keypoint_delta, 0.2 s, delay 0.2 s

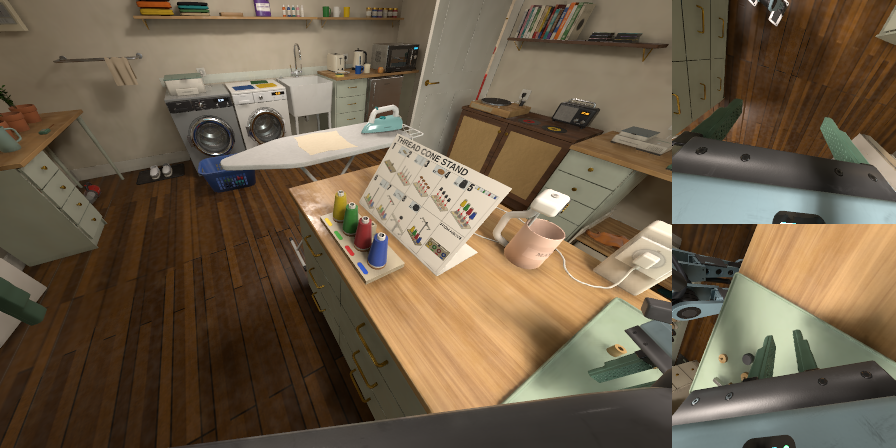R 444 441 94, -47 88 -6, 31 23 92, 26. L -415 258 96, 1 100 0, -86 0 -51, 110. Base. Camera 568, 0 67 74, 100 0 0

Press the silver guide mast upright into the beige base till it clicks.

R555519437499492476472488482 L500499500500501500500501500 B500500500
